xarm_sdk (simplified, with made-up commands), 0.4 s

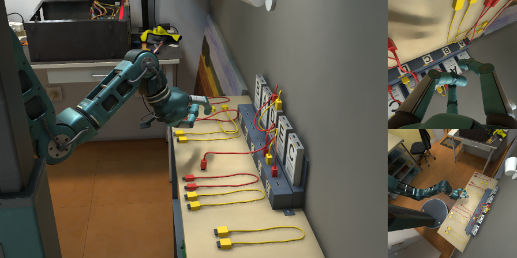R 359 -419 117, 51 -67 -54, 61 -16 78, 27, tips 0 22 125, 19 11 153, -19 11 152. Base. Camera -749 -290 688, 87 -9 -48, -10 -99 0
arm.set_servo_cartesian([359.3, -419.1, 117.4, 124.7, 19.2, 50.2])
arm.set_gripper_position(156)
arm.move_thumb(0.0, 22.0, 124.6)
arm.move_index(19.0, 11.0, 152.6)
arm.move_middle(-18.7, 10.8, 152.1)
base.move(0.0, 0.0, 0.0)

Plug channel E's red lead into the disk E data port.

arm.set_servo_cartesian([345.5, -416.3, 107.4, 122.4, 5.3, 39.2])
arm.set_gripper_position(159)
arm.move_thumb(0.0, 21.7, 123.9)
arm.move_index(18.8, 11.2, 152.6)
arm.move_middle(-18.7, 10.5, 152.1)
